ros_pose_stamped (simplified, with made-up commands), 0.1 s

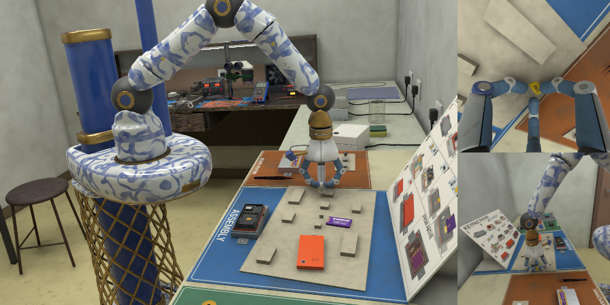R 439 318 7, 0 0 -100, -57 82 0, 22, tips 0 -19 133, 17 9 132, -17 10 133. Base. Camera 1035 -498 474, -73 61 -32, 66 74 -10
pose: {position: {x: 0.4393, y: 0.3176, z: 0.0068}, orientation: {x: 0.298, y: -0.955, z: -0.001, w: 0.002}}
gripper: {position: 0.0224}
thumb: {thumb_x: 0.0000, thumb_y: -0.0192, thumb_z: 0.1325}
index: {index_x: 0.0166, index_y: 0.0094, index_z: 0.1323}
middle: {middle_x: -0.0167, middle_y: 0.0096, middle_z: 0.1325}
base: {forward: 0.0000, left: 0.0000, turn_left: 0.000}

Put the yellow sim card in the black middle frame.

pose: {position: {x: 0.4396, y: 0.3179, z: 0.0029}, orientation: {x: 0.298, y: -0.955, z: -0.001, w: 0.001}}
gripper: {position: 0.0226}
thumb: {thumb_x: 0.0000, thumb_y: -0.0191, thumb_z: 0.1326}
index: {index_x: 0.0170, index_y: 0.0094, index_z: 0.1324}
middle: {middle_x: -0.0167, middle_y: 0.0095, middle_z: 0.1321}
base: {forward: -0.0001, left: 0.0001, turn_left: 0.000}
